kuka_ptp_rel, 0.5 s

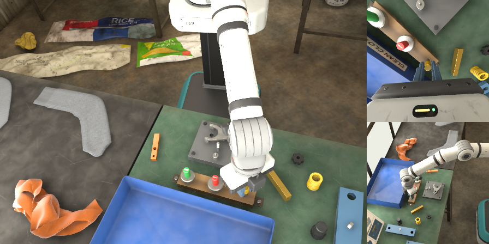R joints -17 68 46 0 66 -24, 765 219 58, 0 0 -100, -67 75 0, 17. Torso joints 531. Camera 1109 231 792, -56 -22 -80, -22 97 -12

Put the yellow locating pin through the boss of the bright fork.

PTP_REL {A1 -0.01, A2 -2.63, A3 0.39, A4 0.00, A5 2.22, A6 0.01}
GRIP(0.2)
